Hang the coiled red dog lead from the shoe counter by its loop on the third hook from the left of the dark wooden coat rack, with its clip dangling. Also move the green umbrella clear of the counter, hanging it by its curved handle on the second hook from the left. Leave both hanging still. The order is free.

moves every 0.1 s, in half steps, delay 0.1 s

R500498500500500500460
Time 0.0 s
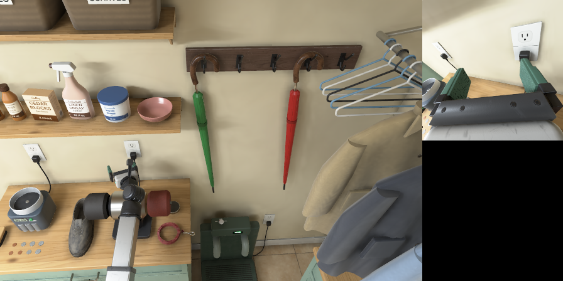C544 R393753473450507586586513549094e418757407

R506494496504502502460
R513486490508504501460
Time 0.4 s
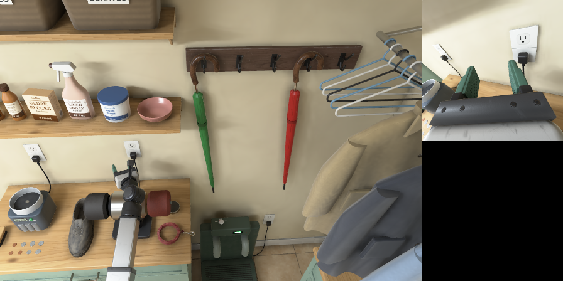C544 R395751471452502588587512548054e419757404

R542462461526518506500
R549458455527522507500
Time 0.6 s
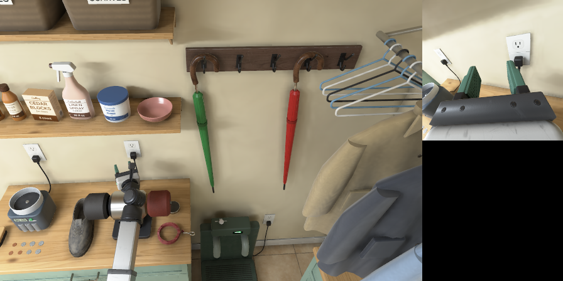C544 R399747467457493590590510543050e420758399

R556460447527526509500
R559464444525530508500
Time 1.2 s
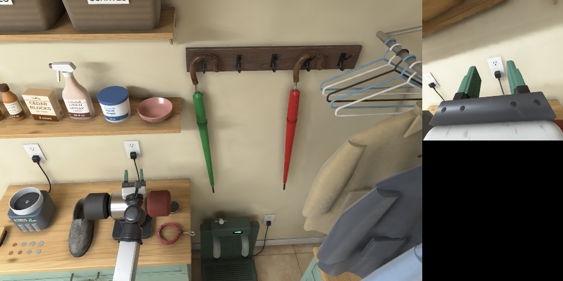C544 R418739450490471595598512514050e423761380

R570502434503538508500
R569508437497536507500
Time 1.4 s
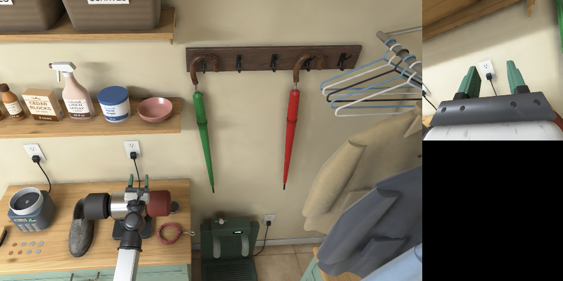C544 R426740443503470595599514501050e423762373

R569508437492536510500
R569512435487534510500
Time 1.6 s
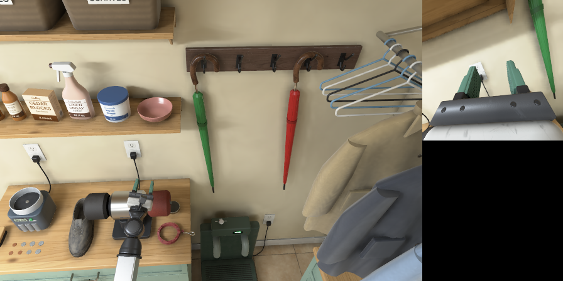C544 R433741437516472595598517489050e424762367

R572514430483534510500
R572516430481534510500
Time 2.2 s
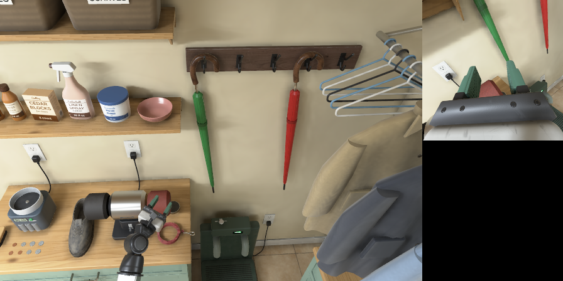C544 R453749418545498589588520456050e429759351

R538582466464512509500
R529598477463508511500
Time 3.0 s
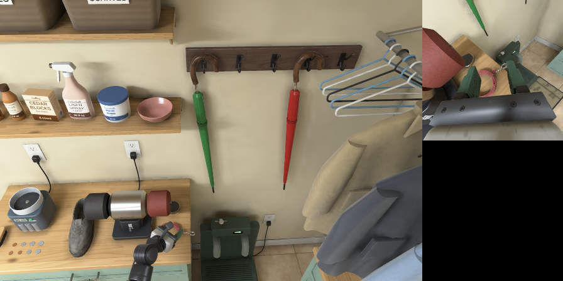C544 R460793413547546576584504446050e435777352

R502578501475498507500
R500556500483498506500
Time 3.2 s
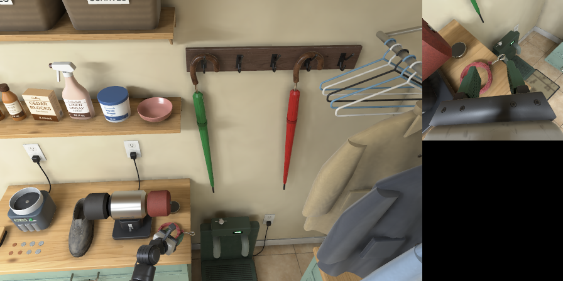C544 R461801413545553572584502446050e436781353

R500536500488498504500
R500516500
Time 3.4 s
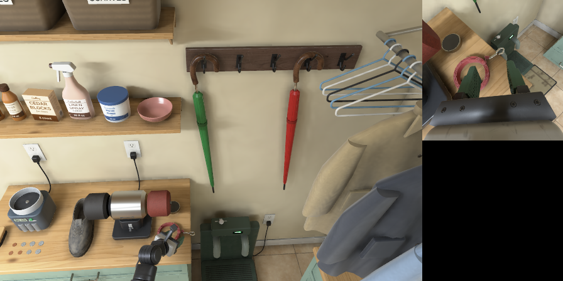C544 R461805412544557570585500447050e436783354

hold
hold
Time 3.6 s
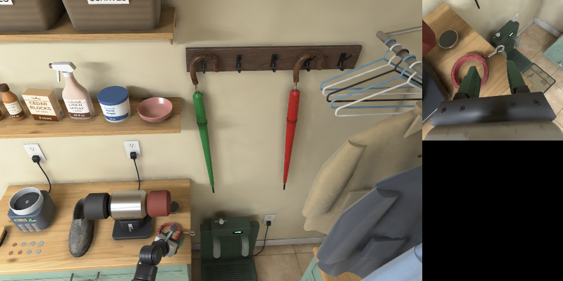C544 R461806413543557569585500447050e436783355

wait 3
R499496502
hold
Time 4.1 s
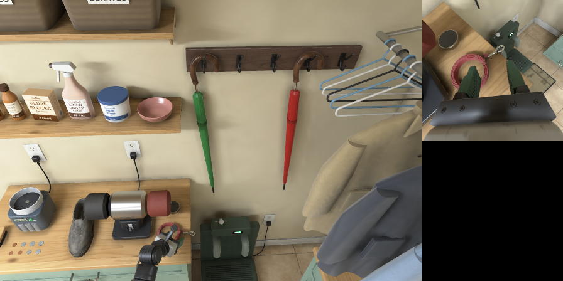C544 R461806413543557569585500447050e436783355

hold
hold
R498510514
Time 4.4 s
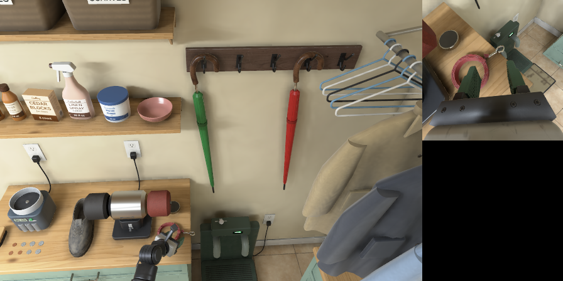C544 R460806413543557569585500447050e436783355

R499522530
R497534544
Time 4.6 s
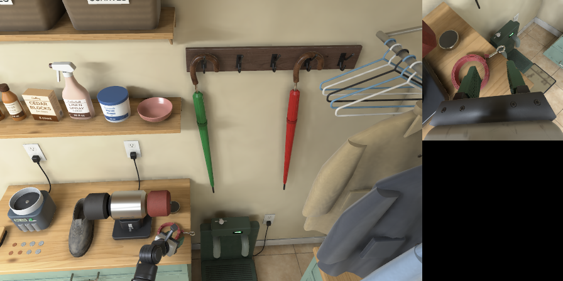C544 R460808415543557569585500447050e436784357

R498542547
R500544541
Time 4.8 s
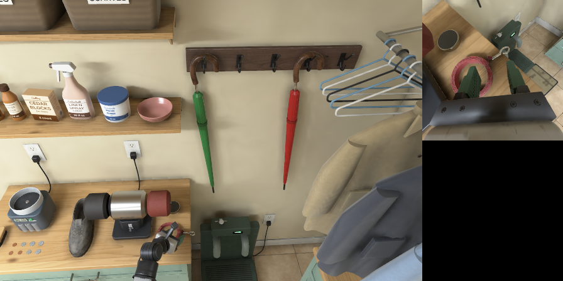C544 R460812420543557569585500447050e436788362

R503544529
R501536518
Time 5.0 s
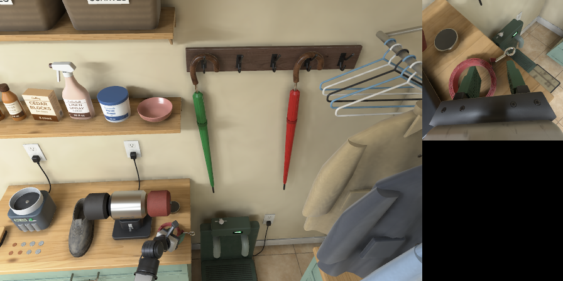C544 R460817423543557569585500447050e436792365

R503530510
R502516505
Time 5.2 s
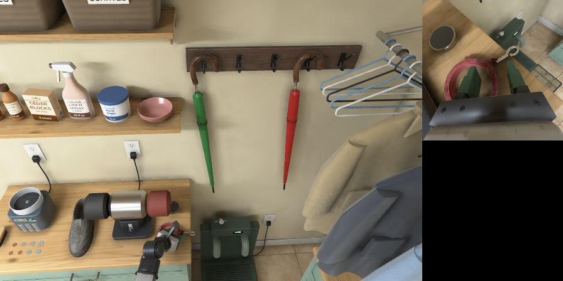C544 R460820424543557569585500447050e436795366

hold
hold
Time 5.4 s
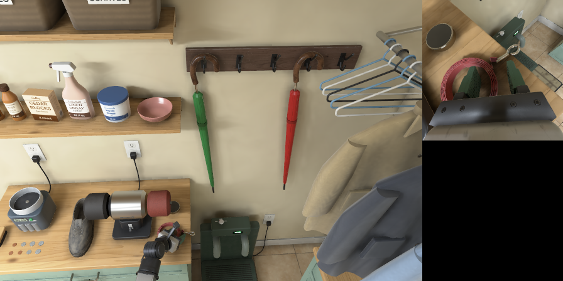C544 R461821425543557569585500447050e436795366

hold
R500500500500500500460
R500500500500500500460
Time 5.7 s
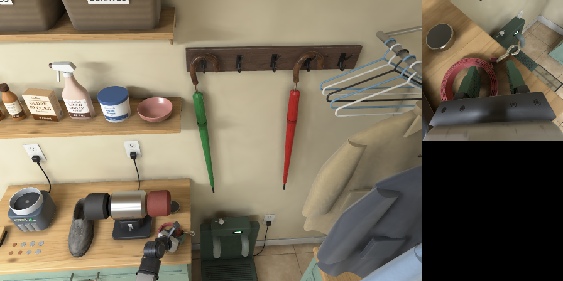C544 R461821425543557569585500447050e436795366

R500498500500500500460
R500498500500500500460
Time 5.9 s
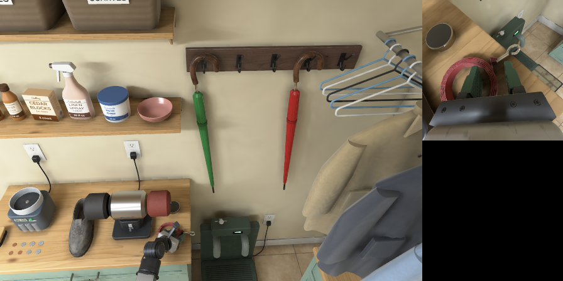C544 R461821425543557569585500447019e436795366

R499498502500500500481
hold
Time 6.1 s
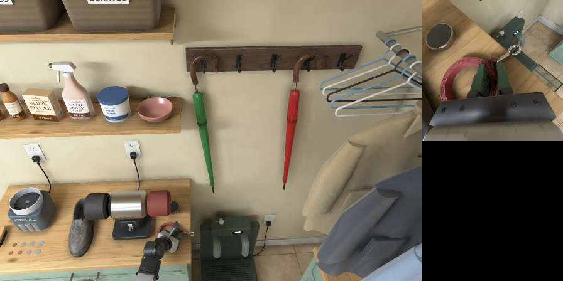C544 R461821425543557570585500447019e436795366

R503492497
R510480485
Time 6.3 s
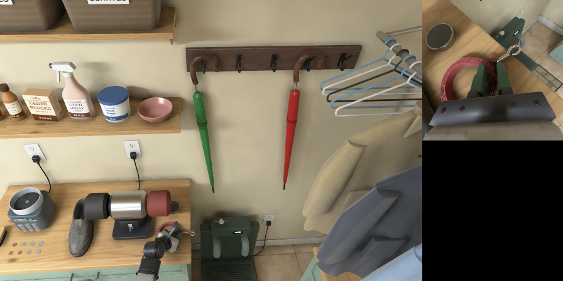C544 R461820425543557569585500447019e437795366

R521462474
R531448467502502501500
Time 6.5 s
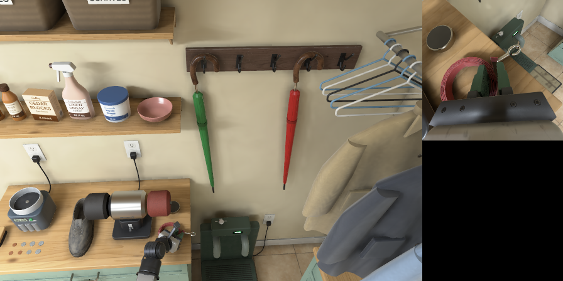C544 R463817422543557569585500447019e438792364

R542438461506508502500
R555428455510516506500
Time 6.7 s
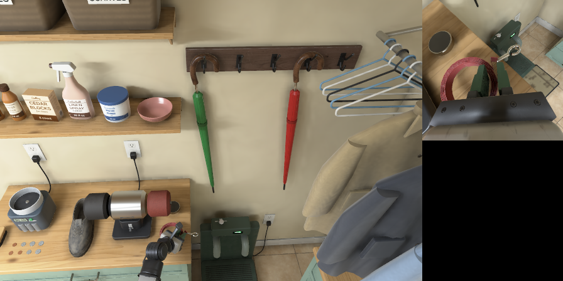C544 R467811418544557569584501445019e441788360

R565422451514522508500
R568418454516526509500
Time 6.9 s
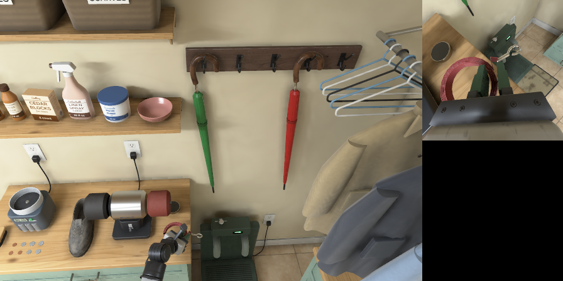C544 R473804414547555569580507440019e445782356

R570414461518526509500
R567408473520526510500
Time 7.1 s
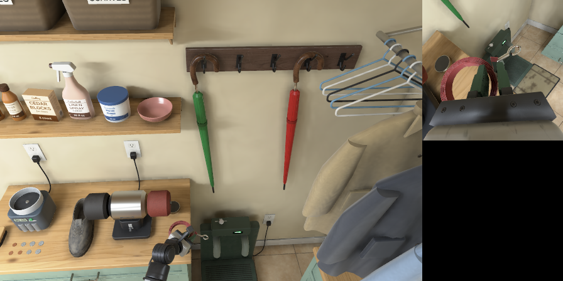C544 R480795409552553567574513433019e449776353

R563402489520524508500
R556398506520524508500
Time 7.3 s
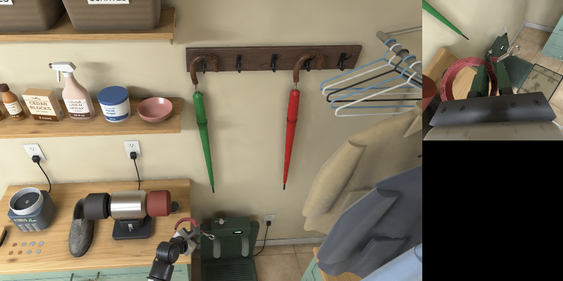C544 R487786408555550566567520429019e454769352

R553396517519522508500
R548396526518520509500
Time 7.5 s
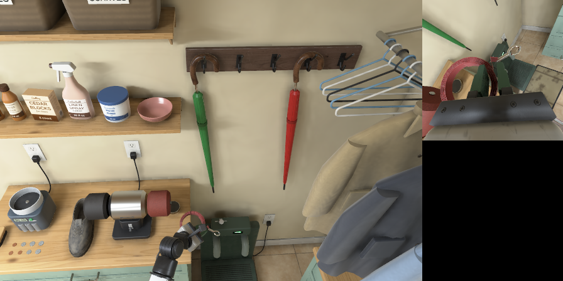C544 R492776409559548565561527425019e457761355

R546396530519518508500
R543396533520518508500
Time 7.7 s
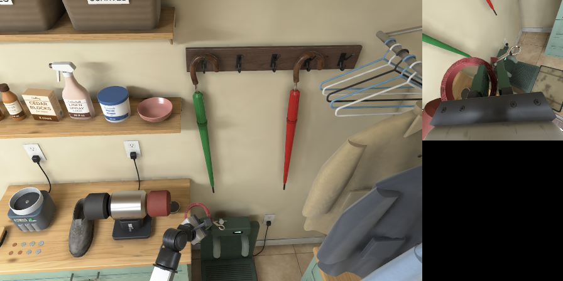C544 R497765412561546564555534423019e460752359

R540396534520518510500
R536394538520516510500
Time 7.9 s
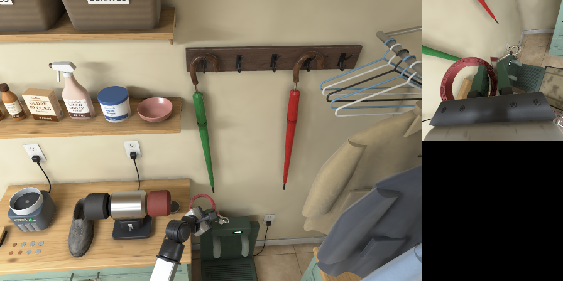C544 R501755416564544563548541423019e463744363

R533394541518516509500
R530396543518514509500
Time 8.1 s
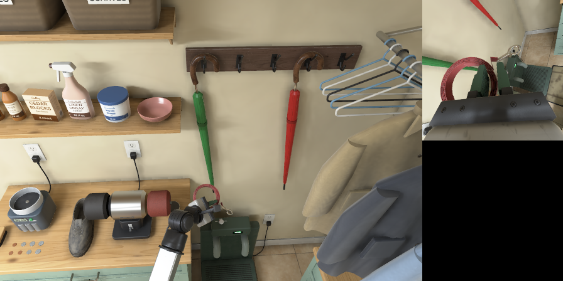C544 R504744420565543562543547423019e466735368

R527394545518514509500
R523396548518514509500
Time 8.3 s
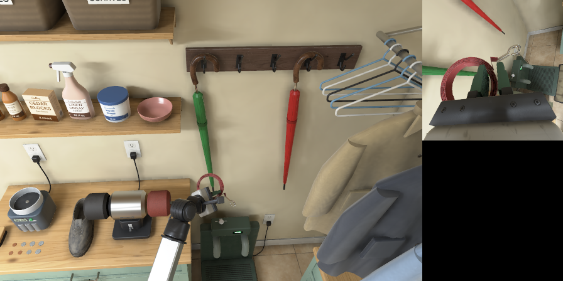C544 R507734424567541562537553424019e468726373

R519396549518514509500
R518396551518512509500
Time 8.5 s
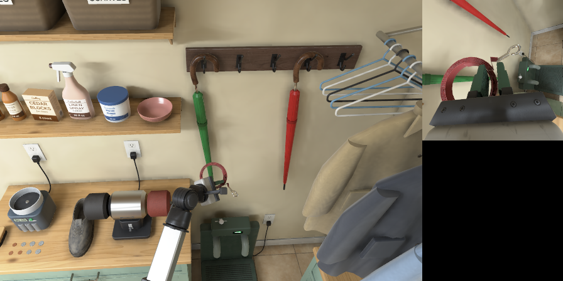C544 R509724429569540561531559426019e469717379

R518396551518512509500
R518396551518512509500
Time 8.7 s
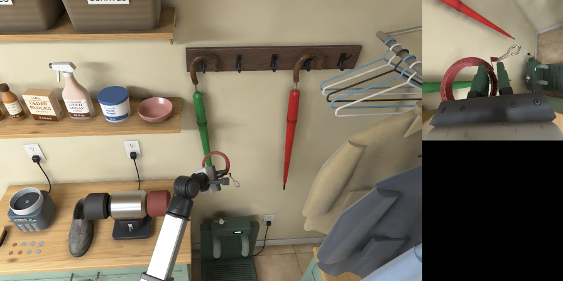C544 R511713434570539560526564428019e471707384

R518398551518514509500
R518396552518514509500
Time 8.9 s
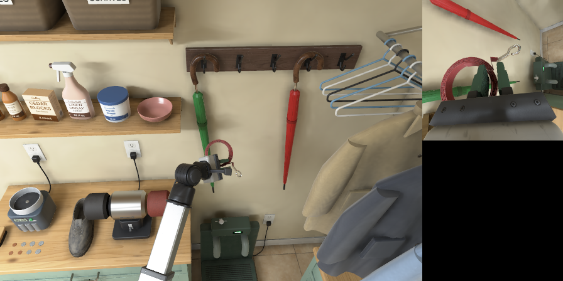C544 R513703439571538559520570431019e472698390

R518396552517512511500
R516396552515512510500
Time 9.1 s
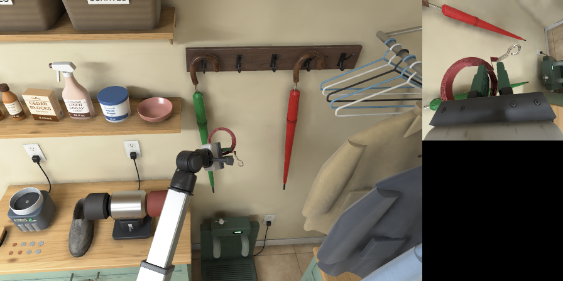C544 R515693444572538558514574434019e473689396

R516396550516512509500
R516398550518512509500
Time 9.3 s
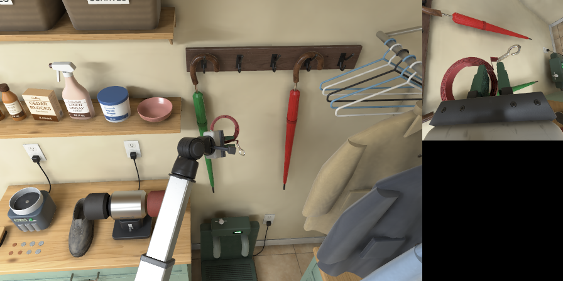C544 R516683449573537557509578438019e475679402

R518396551518512509500
R518394551517514511500
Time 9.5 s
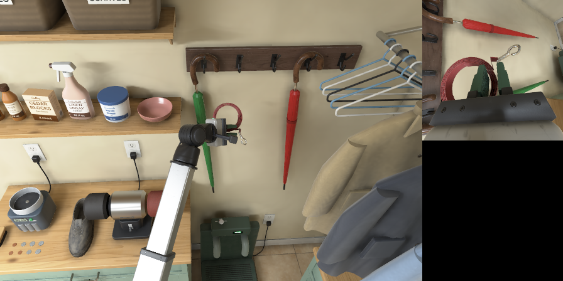C544 R518673454574536556503582442019e476669408

R518398551515514510500
R516400550516512509500
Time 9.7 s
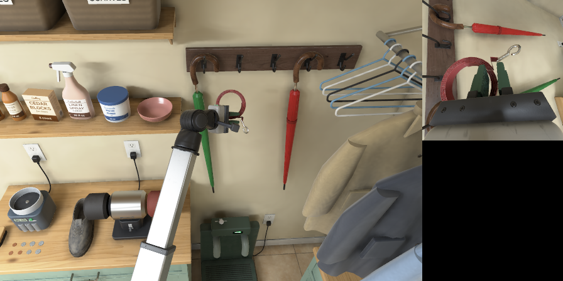C544 R520662459576537554497585447019e478659414

R514406545516510509500
R513418538514510508500
